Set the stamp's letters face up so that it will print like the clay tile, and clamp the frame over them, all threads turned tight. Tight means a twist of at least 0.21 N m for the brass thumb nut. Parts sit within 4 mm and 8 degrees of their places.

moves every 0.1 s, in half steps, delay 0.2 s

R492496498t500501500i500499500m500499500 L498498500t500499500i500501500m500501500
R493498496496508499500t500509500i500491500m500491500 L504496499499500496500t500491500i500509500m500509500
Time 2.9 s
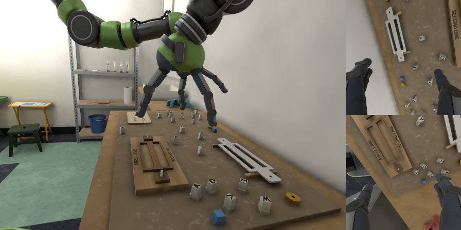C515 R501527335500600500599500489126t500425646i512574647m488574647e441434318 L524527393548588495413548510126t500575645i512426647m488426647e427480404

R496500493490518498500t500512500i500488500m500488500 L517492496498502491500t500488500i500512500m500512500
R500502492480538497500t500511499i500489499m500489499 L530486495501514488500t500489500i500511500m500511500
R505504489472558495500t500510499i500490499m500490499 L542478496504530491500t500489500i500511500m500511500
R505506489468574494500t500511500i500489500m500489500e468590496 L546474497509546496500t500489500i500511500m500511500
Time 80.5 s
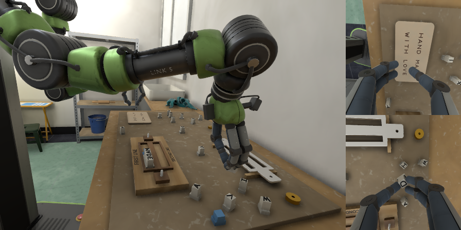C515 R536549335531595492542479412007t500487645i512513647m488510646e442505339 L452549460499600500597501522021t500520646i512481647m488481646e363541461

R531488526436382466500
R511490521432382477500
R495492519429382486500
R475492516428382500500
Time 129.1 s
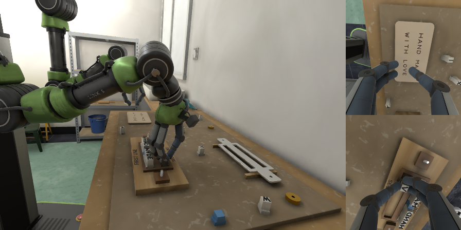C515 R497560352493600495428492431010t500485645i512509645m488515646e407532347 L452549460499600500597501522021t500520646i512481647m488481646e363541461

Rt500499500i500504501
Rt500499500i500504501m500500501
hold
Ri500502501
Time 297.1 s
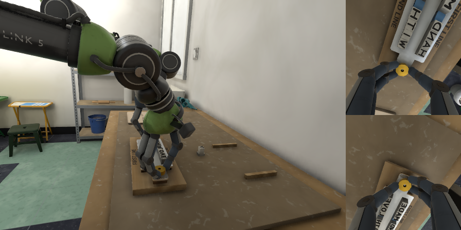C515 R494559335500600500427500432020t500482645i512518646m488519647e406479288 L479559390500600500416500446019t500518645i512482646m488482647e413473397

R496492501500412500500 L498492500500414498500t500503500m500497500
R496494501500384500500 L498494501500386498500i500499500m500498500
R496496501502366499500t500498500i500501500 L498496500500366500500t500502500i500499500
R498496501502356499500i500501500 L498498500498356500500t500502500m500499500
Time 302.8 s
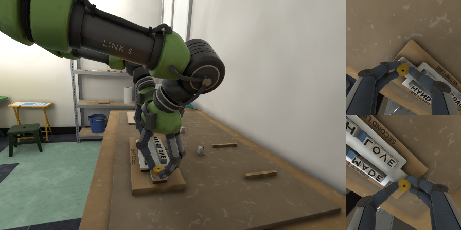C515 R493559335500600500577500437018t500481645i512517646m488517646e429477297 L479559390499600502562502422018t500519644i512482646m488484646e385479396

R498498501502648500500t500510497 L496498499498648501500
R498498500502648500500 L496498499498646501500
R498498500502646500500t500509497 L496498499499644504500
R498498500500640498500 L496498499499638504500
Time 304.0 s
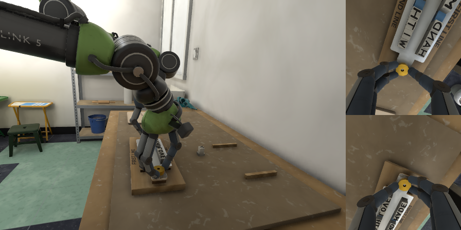C515 R494559335500600501427500432018t500482645i512518646m488518646e405479288 L479559390500600501415500447018t500518644i512482646m488483646e412473397

R498496501500498500500t500504499i500496499m500496499 L498498500500498500500t500497499i500503499m500503499
R498496501500492500500t500499500i500501500m500501500 L498496500500492500500t500501500i500499500m500499500
R498494501500472500500t500498500i500501500m500502500 L498494500498472500500t500502500i500498500m500498500
R498492501498446500500t500497500i500502500m500503500 L498492500498448500500t500502500i500497500m500497500
R496492499498412500500t500497500i500502500m500503500 L498492500500414498500t500502500i500498500
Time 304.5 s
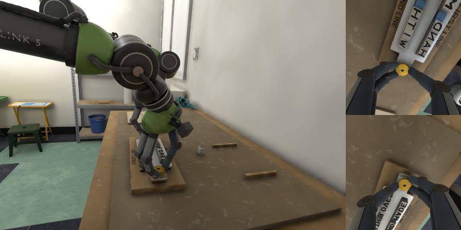C515 R493559335500600501428500430021t500481645i512520647m488519647e405479288 L479559390500600501417500444021t500519644i512480646m488482646e412473397

R496494501500386500500 L498494500500386498500i500499500m500499500
R498496501502366500500t500498500m500502500 L498496500500368500500m500498500
R500496502502356499500t500498500i500501500 L500498500498358500500t500502500i500499500m500498500
R500498502502352499500 L500498500498354500500t500502501m500498500
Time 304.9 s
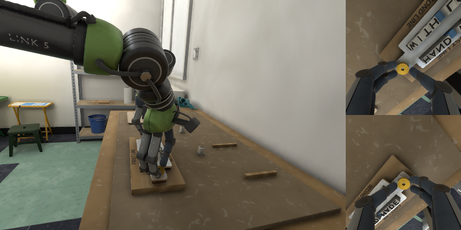C515 R493558335499600499470499405026t500478645i512522647m488522647e411479290 L479558390500600501454501411025t500521644i512478646m488480646e403476398

R498498501502352500500i500501500 L498498500499352498500t500502501m500498500
R498498500502352500500 L498500500499352498500i500499501
R496500499501354502500 L498500500499354498500
R496500499500370502500 L498502500499372496500
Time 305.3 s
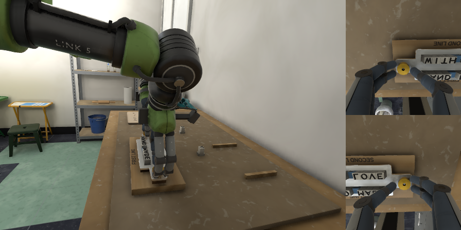C515 R493558336501600500551499414029t500477645i512523647m488523647e424478295 L479558390499600501535501406029t500523645i512478646m488478646e389479397

R496502499500394502500t500502501i500496500m500496500 L500502498499396496500t500497500i500503500m500503500
R498502500500432502500t500504501i500495500m500495500 L500502498501432496500t500495500i500506500m500504500
R498502500t500504500i500495500m500495500 Lm500504500
Rt500501500i500499500m500499500 L498502500500488498500t500496500i500505500m500504500
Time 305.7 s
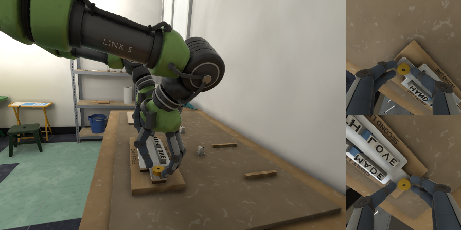C515 R493559335500600501595500469026t500477645i512521647m488521647e433475299 L479559390499600500587501451027t500522645i512478647m488478646e380479396

R498500500498504500500t500504499i500497499m500497499 L496502499500504500500t500499499i500501499m500501500
R498500500500528500500t500507497i500495498m500494498 L496502499500528500500t500495498i500503498m500502499
R498500500500554500500t500509496i500493497m500492497 L496500499500554500500t500491497i500506498m500505498
R500500500500588500500t500508497i500494498 L496500499500588500500t500490497i500507498m500506498
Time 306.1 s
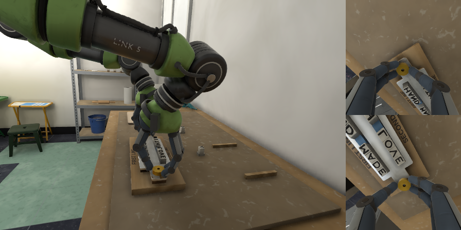C515 R493559335500600500597500475021t500480645i512518647m488519647e434475300 L479559390500600500591500458021t500520645i512482647m488481646e380479396

R500500500500616500500t500509497i500494498m500491497 L496500499500616500500
R500498500500636500500t500508498i500495499m500492498 L498498500500636500500t500490496
R498498500500644500500 L498498500498644500500
R498498500502648500500t500510497i500495499m500491498 L496498499498648501500t500490497
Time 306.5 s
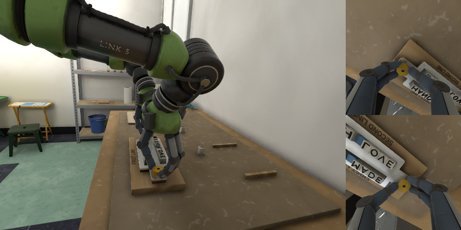C515 R493559336500600500573500432018t500481645i512516646m488518646e427477296 L479559390500600501559501420018t500519645i512484646m488483646e387479397

R498498500502648500500m500491497 L496498499498648501500
R498498500502646499500 L496498501500646502500
R498500500500642498500i500494498 L496498501499642504500
R498498501500626498500 L498498501499626504500
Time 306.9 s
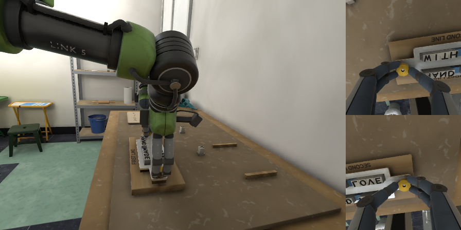C515 R493559335499600499498499400018t500482645i512516646m488518647e413479291 L479559390501600501480501402018t500518645i512484646m488483646e401477398

R498498501503604497500 L498498501499606504500
R497498503503570497500 L498498501500572502500
R499498504503538497500 L498498500500540502500
hold
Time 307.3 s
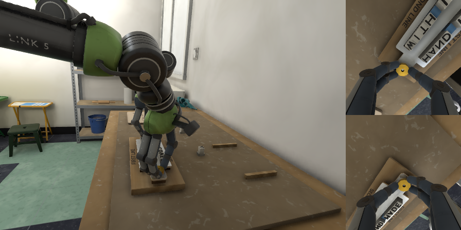C515 R493559335499600500435499424018t500482645i512516646m488518646e406479288 L479559390501600500422501437018t500518645i512484646m488483646e411474397

Li500507498m500507498
hold
hold
R498498501498498500500t500505498i500496499m500494498 L498496500500498500500t500495498i500504499m500504499
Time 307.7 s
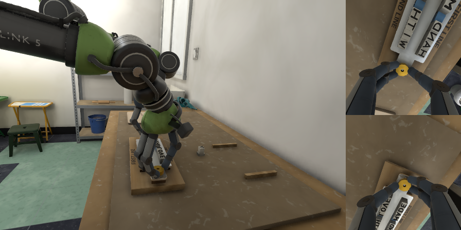C515 R493559335500600501427500432018t500482645i512517646m488519647e405479288 L479559390500600500415500447018t500518645i512483646m488482646e412473397

R498496501498492500500t500501500i500499500m500499500 L498496500500492500500t500499500i500501500m500501500
R498492501500472500500t500499500i500501500m500501500 L498494500500474500500t500501500i500499500m500499500
R498490501500448500500t500498500i500502500m500502500 L498492500500448500500t500502500i500498500m500498500
R496492501500414500500t500497500i500503500m500503500 L498492500500416498500t500503500i500496500m500497500
R496496501500386500500m500503500 L498494501500388498500i500497500
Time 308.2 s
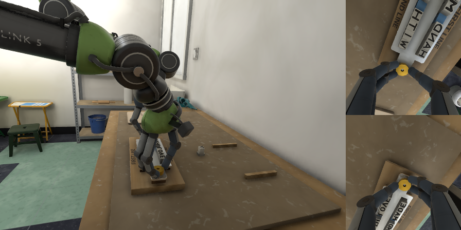C515 R493559335499600500433500426021t500481645i512519647m488520647e406479288 L479559390500600500420500440021t500519645i512482647m488481646e411474397

R495498503502368499500 L498498501500370500500m500499500
R499496504502358499500t500498500i500502500 L498498501498360500500t500502500i500498500m500499500
R500496502502354499500 L498498500498356500500t500502500
R500496502502352500500t500498500 L498498500499354498500m500499500
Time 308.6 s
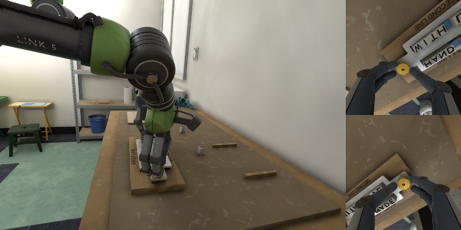C515 R492558335500600499490499401026t500478645i512521647m488523647e414479291 L479558390500600501471501404026t500522645i512479647m488478646e400477398

R498498500502352500500i500501500 L498500500499354498500i500499500
R496500499501354502500 L499500498499356498500t500501500
R496502499500372502500 L499500498499374498500
R496502499500396502500t500503501i500496500m500496500 L500502498499396496500t500498500i500504500m500503500
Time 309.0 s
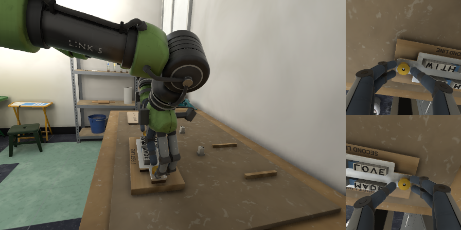C515 R493558336501600500568500426029t500476645i512522647m488523647e427477296 L479558390499600501552501414029t500523645i512478647m488478646e386479396

R498502500500432502500t500504501i500495500m500494500 L500502498499432496500t500496500i500505500m500505500
R498502500t500505500i500495500 Li500505500
Rt500502499i500499499m500499499 L498502500500490498500t500496500i500504500m500504500
R498500500500504500500t500504498i500498499m500497498 L498502500502504500500t500499500i500501500m500501500
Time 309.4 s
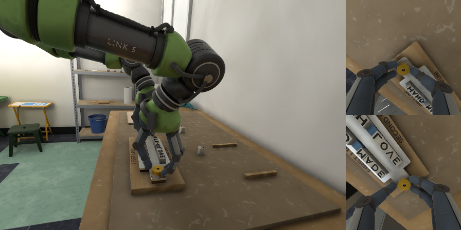C515 R492559335500600501596500474023t500479646i512519647m488520647e434475300 L479559390500600500589500455024t500521645i512481647m488481646e380479396

R498500500500528500500t500506497i500496498m500494498 L496502499502528500500t500496499i500504499m500504499
R500500500500554500500t500503499i500498499m500496499 L496500499500554500500t500492497i500506498m500507498
R500500502500588500500t500503499i500498499m500496499 L496500499500586500500t500490496i500508497m500507497
R500498502500616500500t500504499i500497500m500496499 L496500499500614500500t500489496i500508497m500507497
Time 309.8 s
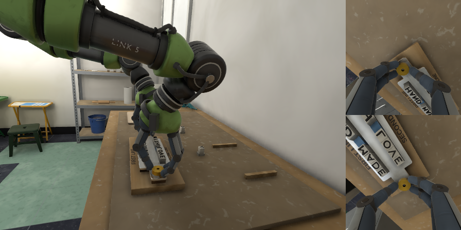C515 R492559335500600501595501468019t500482644i512517646m488519646e433476299 L479559390500600501586500450020t500520645i512483647m488482646e381479396

R500498502500634500500t500506498i500497499m500495498 L498500500500634500500m500507498
R500498500500642500500t500507498i500496499m500494498 L498498500498642501500
R500498500500646500500t500506498i500497499m500495499 L498498500498644501500
R498498500502646500500 L496498499498644501500
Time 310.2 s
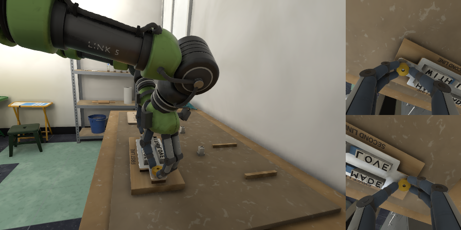C515 R493559336500600500557500418018t500482644i512516646m488518646e423478294 L479559390500600502539501408019t500520645i512484646m488483646e391479397

R498498500502644499500t500507498 L496498499500642502500
R498498500502640499500t500508498i500495499m500493498 L496498499500640502500
R498498501500624498500t500508497 L496498499499624504500
R498498501500604498500t500509497i500494498m500492497 L496498499499604504500
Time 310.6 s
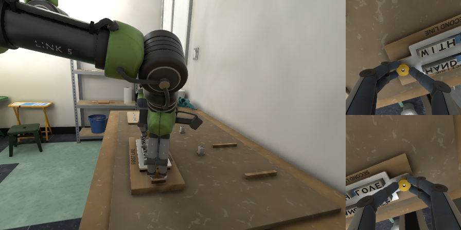C515 R493559335499600499477499403018t500482644i512516646m488518646e410479290 L479559390501600501459501409019t500520645i512484646m488483646e405476398

R498498501501568496500m500492498 L498498500500568502500
R500498502501536496500 L498498500500536502500
R498498501500514498500 L498498500500514500500
hold
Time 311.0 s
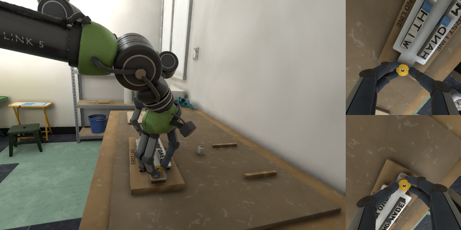C515 R493559335500600500429500429017t500483644i512517646m488518646e405479288 L478559390500600500417500443019t500519645i512483646m488483646e412473397

hold
hold
R498498501t500505499i500495499m500495499 L498498500500498500500t500494498i500505498m500505498
R498496501498492500500t500501500i500499500m500499500 L498496500500492500500t500499500i500501500m500501500
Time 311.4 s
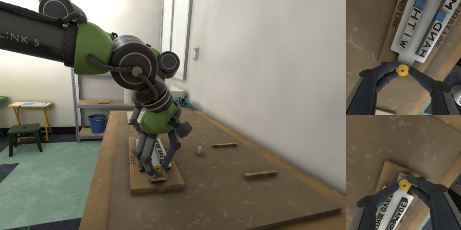C515 R493559335500600501427501432017t500483644i512517646m488518647e405479288 L478559390500600500416500446019t500519645i512483646m488483646e412473397

R498494501498472500500t500499500i500501500m500501500 L498492500500474500500t500501500i500499500m500499500
R496492501498446500500t500497500i500502500m500502500 L498490500500450500500t500503500i500498500m500498500
R496492501500412500500t500496500i500503500m500503500 L498492501500416500500t500503500i500497500m500497500
R496494501500384500500 L498496501500386498500t500502500
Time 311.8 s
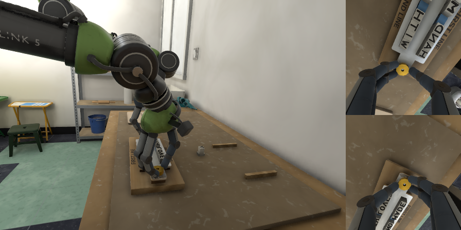C515 R493558336500600500436500423021t500481645i512519647m488520647e405479288 L479558390500600501423500436022t500520645i512482646m488480647e410474397

R498498501502364500500i500503500m500503500 L498498500500368498500i500497500m500497500
R500498502502356500500t500498501 L498498500499360498500t500501500i500497500
R500498502502354500500 L499498498498358500500
R498496501502354500500i500501500 L498498500498356500500t500501501
